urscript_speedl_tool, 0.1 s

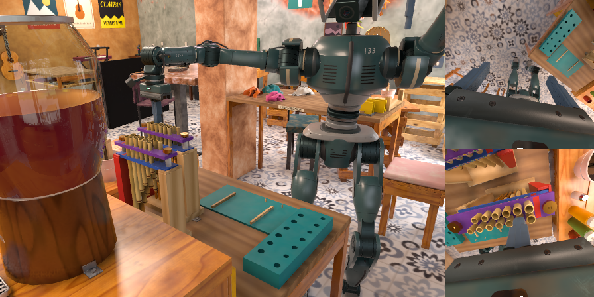R -231 288 1113, -1 100 -1, -76 0 65, 0. L 497 2 824, 0 100 0, -96 0 29, 110. Base. Camera 615, -1 34 94, 100 2 0

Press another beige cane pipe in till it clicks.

speedl(in_tool([-0.001, 0.001, 0.038, 0.00, 0.00, 0.00]), a=5) # right
rq_move(251) # right
speedl(in_tool([0.000, 0.000, 0.000, 0.00, 0.00, 0.00]), a=5) # left
rq_move(0) # left
set_base([0.000, 0.000, 0.00])
